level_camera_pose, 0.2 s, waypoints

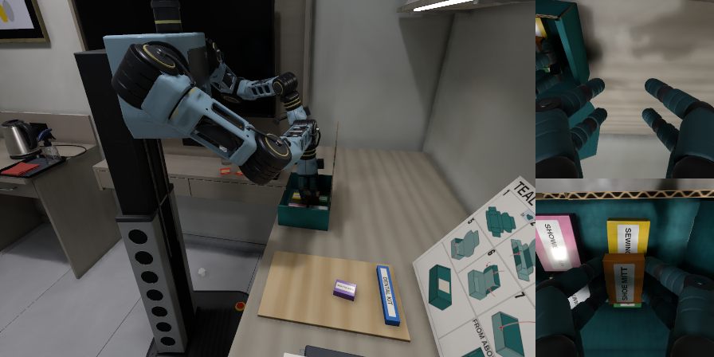R 130 501 851, 10 99 -3, 24 0 97, 34, tips 18 -26 131, 19 25 131, -19 25 131, -19 -25 131. L 136 378 1019, 37 93 -6, 16 0 99, 40, tips 19 28 131, 19 -28 131, -19 -28 131, -19 28 131. Base. Camera 1389, -1 46 89, 100 2 0
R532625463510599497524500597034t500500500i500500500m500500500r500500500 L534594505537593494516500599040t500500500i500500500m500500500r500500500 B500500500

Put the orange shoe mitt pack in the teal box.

R532625463510599497524500597019t500504499i500492498m500491498r500508498 Lt500499500i500501500
